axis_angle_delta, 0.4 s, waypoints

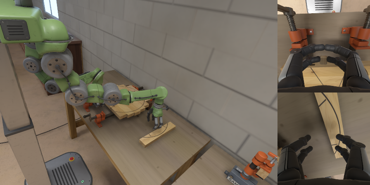R 586 -373 85, -1 0 -100, -30 -96 0, 67, tips 18 -42 147, 18 41 147, -18 41 147, -18 -42 147. L 346 -17 99, 1 1 -100, 5 100 1, 0, tips 18 8 130, 18 -5 130, -18 -16 131, -18 16 131. Base. Camera -71 -864 807, 59 62 -52, 77 -63 13

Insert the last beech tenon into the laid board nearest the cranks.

right position: 2.3 -4.8 -1.1; rotation: -0.01 -0.01 1.00 17.7; gripper: 6.8; index: 0.0 0.0 0.0; middle: 0.0 0.0 0.0; ring: 0.0 0.0 -0.1
left position: -1.5 -5.3 -0.4; rotation: -0.17 0.12 0.98 3.3; thumb: 0.0 -0.1 -0.1; index: 0.0 0.3 -0.2; middle: 0.0 0.4 -0.2; ring: 0.0 -0.4 -0.2
base: 0.0 0.0 0.0
